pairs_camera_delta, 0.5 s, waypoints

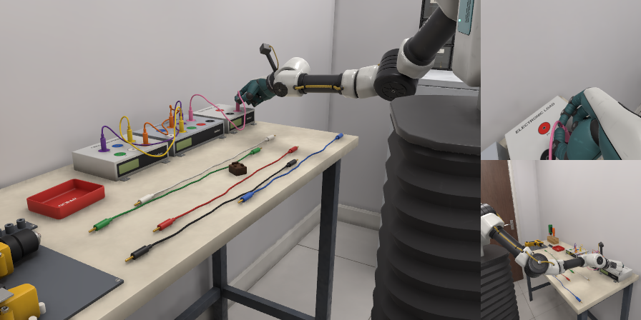R -17 -176 1459, -80 58 17, -4 -33 94, 0, tips 19 36 106, 20 53 107, 7 45 63, -10 42 56, -22 42 51. Base. Camera 390, -1 -94 -33

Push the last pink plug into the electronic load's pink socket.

position x=+7 y=+1 z=-3 rotation rx=+0.3 ry=+0.1 rz=-0.1 grip=+11 thumb thumb_x=-2 thumb_y=-8 thumb_z=+1 index index_x=-2 index_y=+13 index_z=+1 middle middle_x=+0 middle_y=-1 middle_z=+8 ring ring_x=+0 ring_y=-2 ring_z=+9 little little_x=+1 little_y=-3 little_z=+8 | base forward=+0 left=+0 turn_left=+0.0
